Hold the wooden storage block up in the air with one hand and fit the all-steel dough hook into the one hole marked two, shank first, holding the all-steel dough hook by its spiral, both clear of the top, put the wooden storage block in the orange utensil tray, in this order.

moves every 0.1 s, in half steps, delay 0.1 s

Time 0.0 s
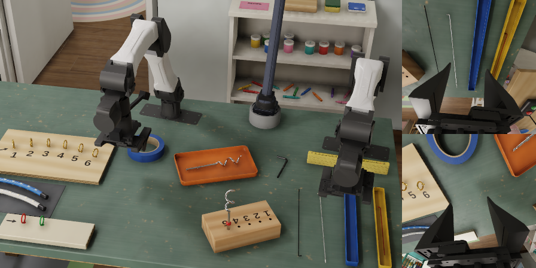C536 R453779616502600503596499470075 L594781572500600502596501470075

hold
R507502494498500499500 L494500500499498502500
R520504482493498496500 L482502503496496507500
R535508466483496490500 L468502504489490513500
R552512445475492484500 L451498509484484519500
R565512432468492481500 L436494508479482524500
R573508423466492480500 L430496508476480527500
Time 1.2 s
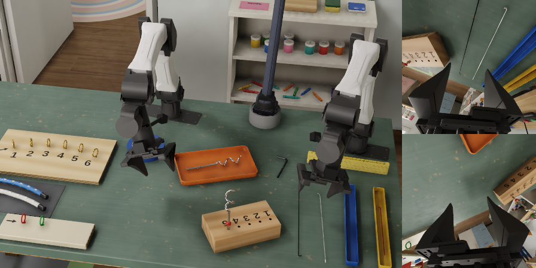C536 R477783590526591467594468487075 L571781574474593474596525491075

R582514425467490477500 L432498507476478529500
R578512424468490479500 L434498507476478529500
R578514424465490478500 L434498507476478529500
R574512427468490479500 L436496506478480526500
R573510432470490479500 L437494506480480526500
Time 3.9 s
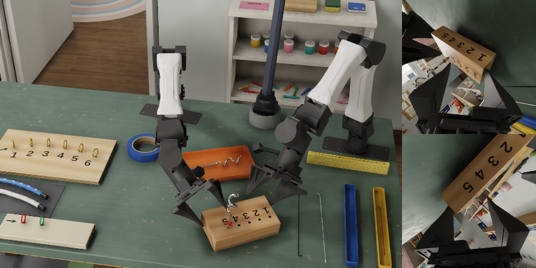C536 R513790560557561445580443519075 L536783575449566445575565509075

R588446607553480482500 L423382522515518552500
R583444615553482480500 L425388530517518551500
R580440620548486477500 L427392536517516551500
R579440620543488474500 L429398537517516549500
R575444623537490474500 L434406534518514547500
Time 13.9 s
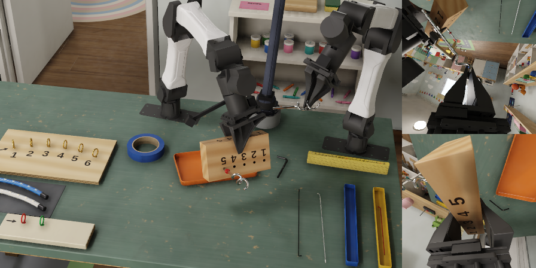C536 R524763603536586465470547583045 L563726593442564449573514433007

R487418576441498480500 L415532483479530497500
R490430558445498479500 L413538491481526499500
R498434533452500481500 L424540503485520500500
R509432504456500482500 L445530512490514501500
R515426480 L467518515
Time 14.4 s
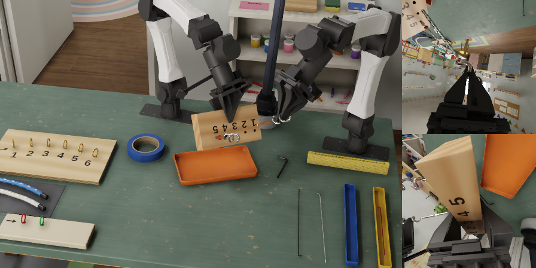C536 R519762624540577450470563572045 L546734590434558453559502419007

L484508510497502503500
hold
R521416462
hold
hold
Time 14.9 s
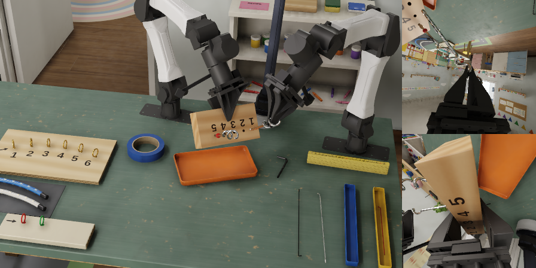C536 R518763627541576449470564571045 L542737593432558454556500417007

L498500507502498508500
L498508515505498511500
L497516521507498511500
L495516520507498511500
L492512517504498507500
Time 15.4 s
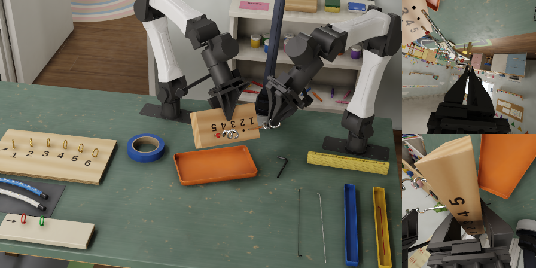C536 R518763627541576449470564571045 L542741595431557456557506418007

L493504512
L493496506
hold
L496492501
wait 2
L495494503
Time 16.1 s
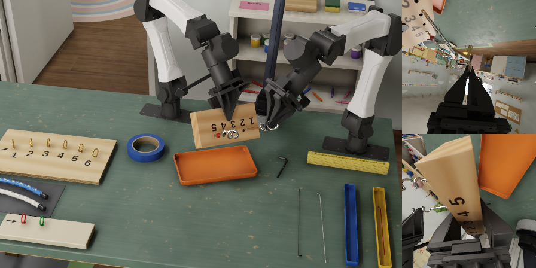C536 R518763627541576449470564571045 L541743597430557456558508419007

L492498508
L491502513
L491504513
L491502513
L490502511499500504500
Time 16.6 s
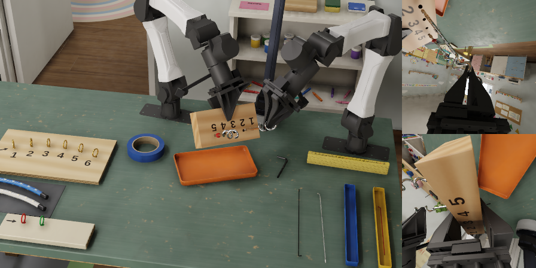C536 R518763627541576449470564571045 L540745599430557457558508419007

L491498506
hold
hold
hold
L490498511499500504500
L487506520501500504500
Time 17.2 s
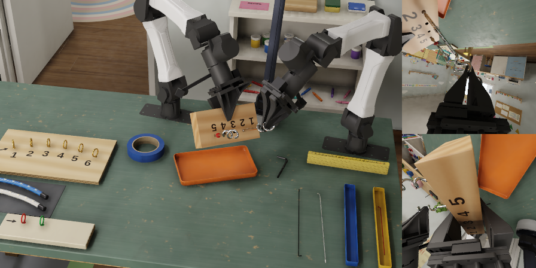C536 R518763627541576449470564571045 L539746601430557457558508419007

L484512525
L486510524
L486510524
L487506522
L491502515501502504500
